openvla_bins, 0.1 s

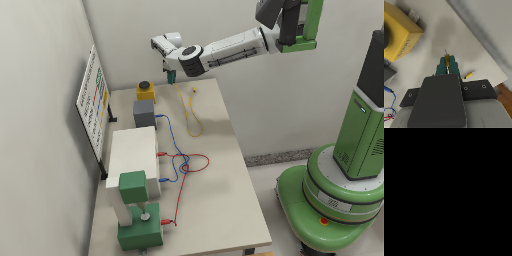R -105 -243 1583, -7 71 70, 49 -59 64, 11. Base. Camera 910, -7 -76 -65

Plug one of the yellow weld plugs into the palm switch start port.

119 128 128 126 107 109 0 128 128 128
